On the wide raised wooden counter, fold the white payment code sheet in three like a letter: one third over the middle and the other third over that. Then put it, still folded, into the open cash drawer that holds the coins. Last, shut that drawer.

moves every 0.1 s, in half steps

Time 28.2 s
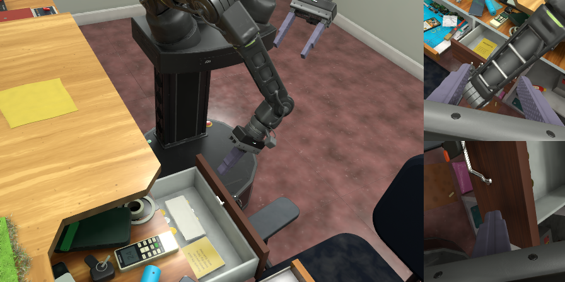C543 R522719448446579470431439462000e509597477 L560630478454562436419500559070e580548596

hold
R486498496
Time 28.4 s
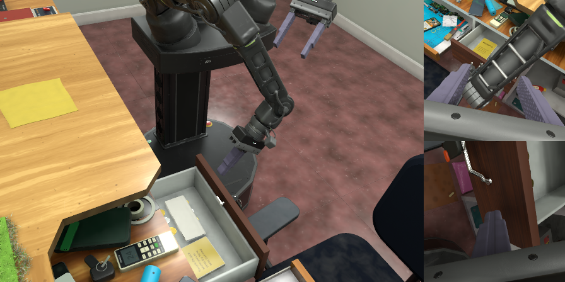C543 R522719448446579470431439462000e509597477 L560630478454562436419500559070e580548596

R473498487
R468498484
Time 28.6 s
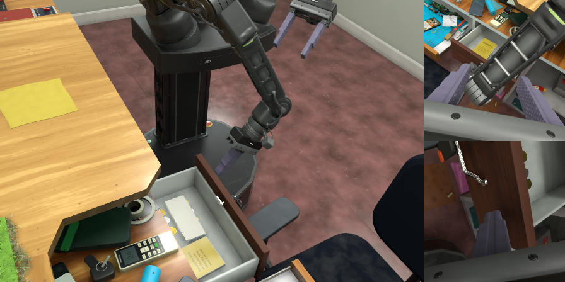C543 R520719447446579470431439462000e507596477 L560630478454562436419500559070e580548596

R468500484
R464498482
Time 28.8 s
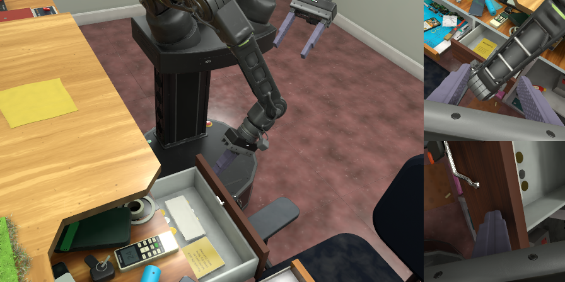C543 R517719446446579470431439462000e506595476 L560630478454562436419500559070e580548596

R456498476
R438498467
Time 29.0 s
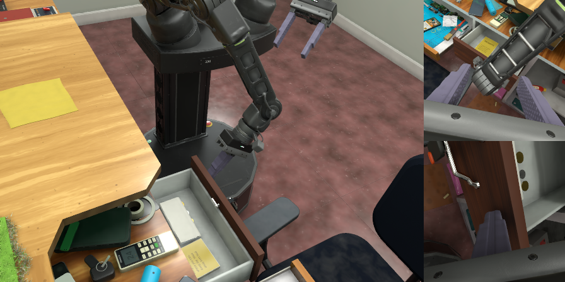C543 R514719444447579471431439462000e503594475 L560630478454562436419500559070e580548596

R423498460
R415498455e454492482 L497498501
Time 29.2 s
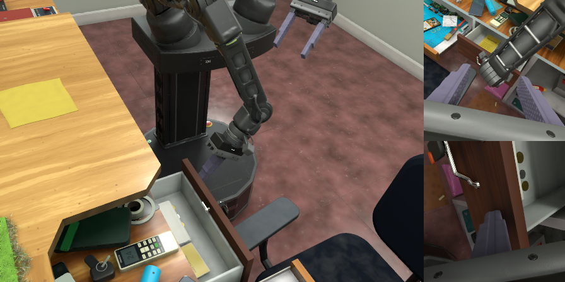C543 R507719440447579471431439462000e499593474 L560630478454562436419500559070e580548596

R417498456e453496481
R417498456499502502500
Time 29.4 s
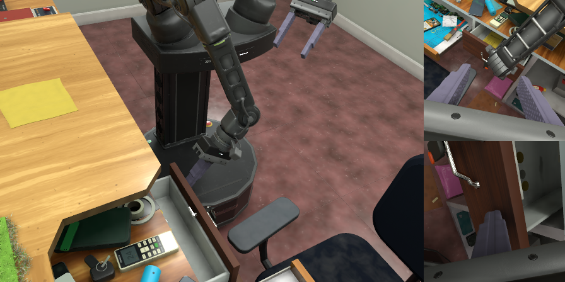C543 R498719435447579471431439462000e493592472 L560629478454562436419500559070e580548596

R417498458
R425498461
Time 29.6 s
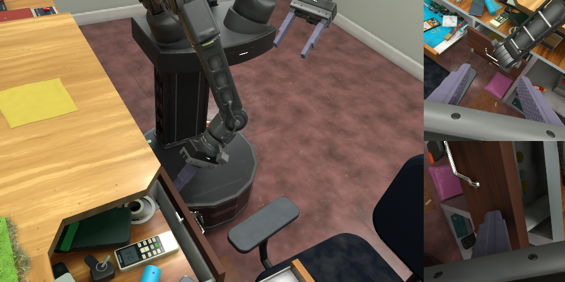C543 R487719429447579471430439462000e489591471 L560629478454562436419500559070e580548596

R433498467
R444498473
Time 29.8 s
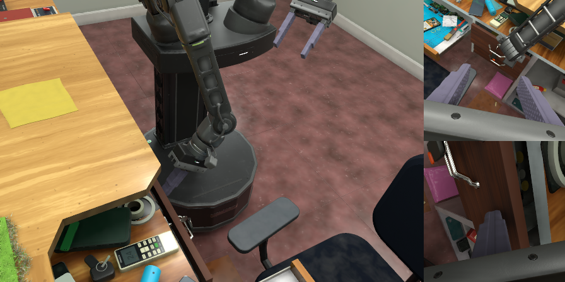C543 R481719425447579471430439462000e485590470 L560630478454562436419500559070e580548596

R455498478
R465498484
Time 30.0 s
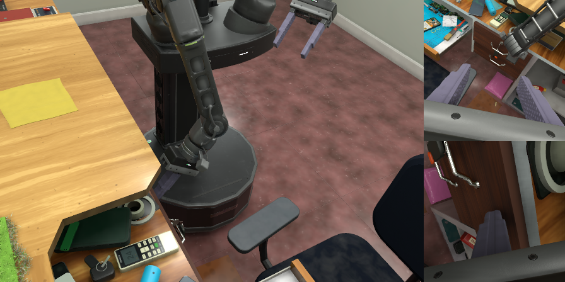C543 R477719423447579471430439462000e483590469 L560630478454562436419500559070e580548596

R473498490
R489498495
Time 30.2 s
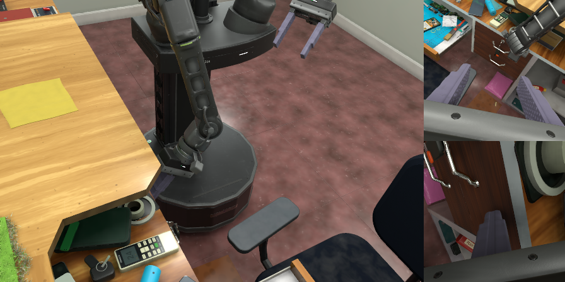C543 R473719422446579471430439462000e482590469 L559629478454562436419500559070e580548596

hold
hold
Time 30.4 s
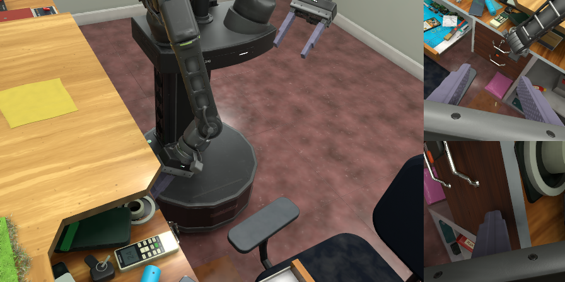C543 R473719422446579471430439462000e482590469 L560629478454562436419500559070e580548596

hold
R507490504
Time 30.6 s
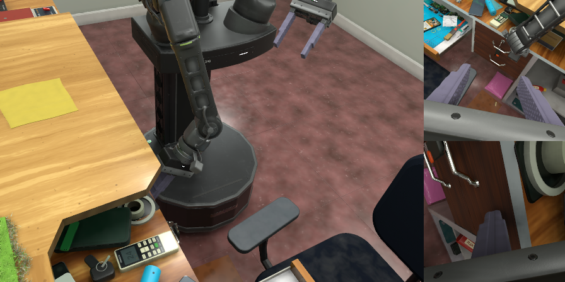C543 R473718422446579471431439462000e482590469 L560629478454562436419500559070e580548596

R521482511499500502540
R544472524500500500540
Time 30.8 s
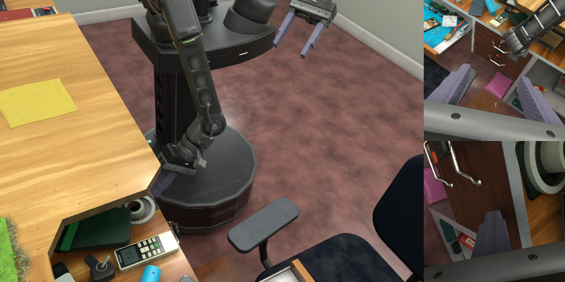C543 R475717423446579471431439462000e483588470 L559629478454562436419500559070e580548596

R556464531500500500540
R559462534500500500540
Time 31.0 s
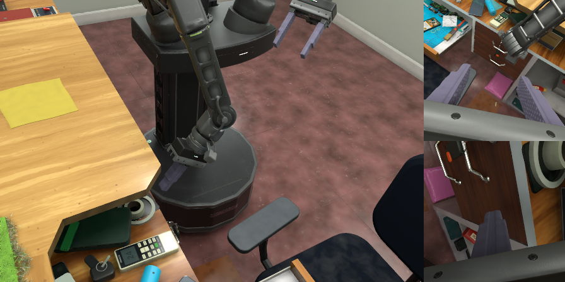C543 R483712427446579471431439462003e485586472 L560629478454562436419500559070e580548596

R555464533500500500540e515482514
R546470528500500500540e511488509
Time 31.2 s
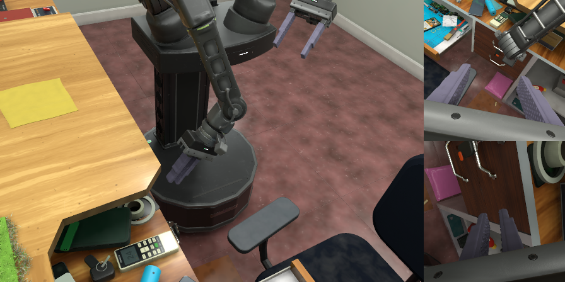C543 R489708430446579470431439462021e486583474 L560630478454562436419500559070e580548596

R532478521500500500540
R517488511500500500534
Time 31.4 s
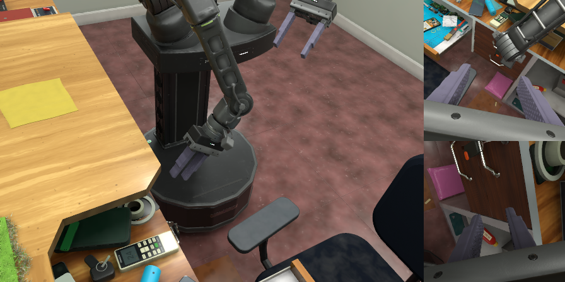C543 R492706432446579470431439462039e487582475 L560629478454562436419500559070e580548596

hold
hold
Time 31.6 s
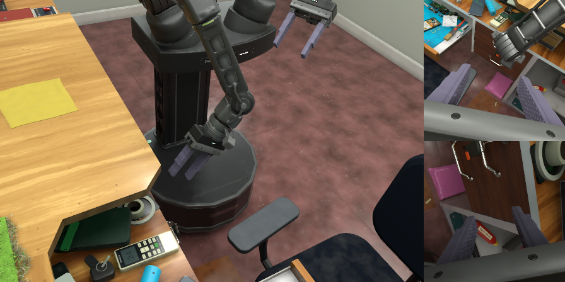C543 R492706432446579470431439462053e488582475 L560630478454562436419500559070e580548595

hold
hold
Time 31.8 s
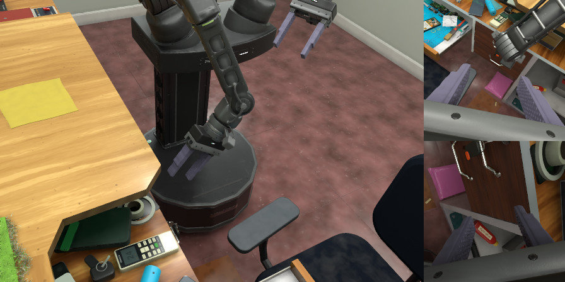C543 R492706432446579470431439462060e488582475 L560630478454562436419500559070e580548596

hold
hold
